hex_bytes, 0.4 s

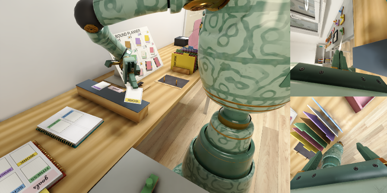R 396 234 1070, 0 100 0, 91 0 42, 110. L -44 306 559, 29 32 -90, -14 95 29, 0. Base. Camera 1232, -1 53 85, 100 1 0

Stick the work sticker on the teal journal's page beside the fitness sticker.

8008008008008008000009B676388B86A367417FFF800800800
